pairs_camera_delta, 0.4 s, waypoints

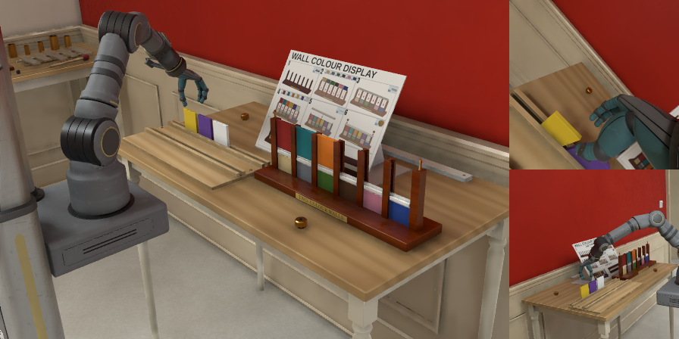R -188 -208 1852, 5 92 40, 79 -28 55, 40, tips 13 13 104, 17 65 105, 3 65 105. Base. Camera 1461, -5 -91 -41

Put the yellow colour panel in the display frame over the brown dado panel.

position x=-4 y=+5 z=+9 rotation rx=+0.5 ry=-0.2 rz=+0.0 thumb thumb_x=+0 thumb_y=+0 thumb_z=+0 index index_x=+0 index_y=+0 index_z=+0 middle middle_x=+0 middle_y=+1 middle_z=+0 | base forward=+0 left=+0 turn_left=+0.0
